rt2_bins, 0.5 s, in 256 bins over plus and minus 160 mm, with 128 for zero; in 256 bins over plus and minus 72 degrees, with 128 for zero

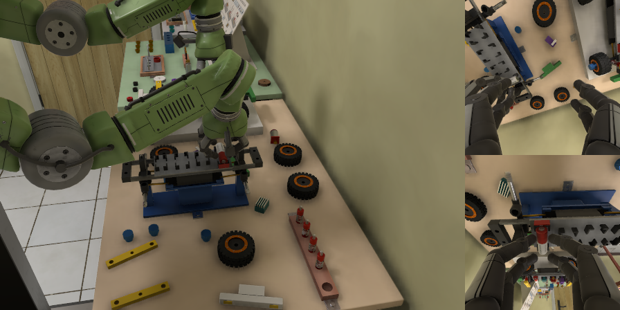R 485 67 162, 0 45 -89, -100 0 0, 18, tips 18 -17 147, 18 17 146, -18 16 146, -18 -16 146. L 495 186 249, 9 -5 -99, 43 90 0, 100, tips 18 58 147, 18 -58 147, -18 -58 147, -18 58 147. Base. Camera 384 -670 670, 14 80 -58, 99 -17 0

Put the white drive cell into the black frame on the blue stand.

0 127 128 134 118 128 128 250 128 135 128 128 123 128 128 122 128 128 133 128 128 129 128 128 128 128 52 128 128 128 128 128 128 128 128 128 128 128 128 128 128 128
